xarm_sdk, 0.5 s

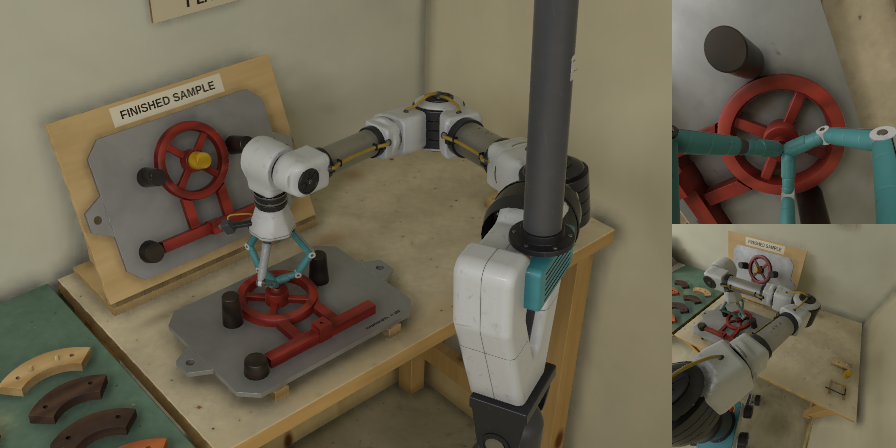R 522 -107 46, 0 0 -100, 28 -96 0, 2, tips 0 -9 165, 6 3 167, -2 7 166. Base. Camera -320 1039 1141, 44 -71 -55, -86 -51 -2
arm.set_servo_cartesian([521.8, -107.1, 46.5, -179.8, -0.3, 16.1])
arm.set_gripper_position(9)
arm.move_thumb(0.0, -8.6, 164.7)
arm.move_index(5.5, 3.4, 166.8)
arm.move_middle(-2.5, 6.6, 166.2)
base.move(0.0, 0.0, 0.0)

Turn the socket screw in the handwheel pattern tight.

arm.set_servo_cartesian([522.0, -107.2, 46.3, -180.0, -0.3, 16.0])
arm.set_gripper_position(0)
arm.move_thumb(0.0, -4.3, 162.9)
arm.move_index(-0.1, 0.5, 163.8)
arm.move_middle(-0.1, 0.3, 163.8)
base.move(0.0, 0.1, 0.0)
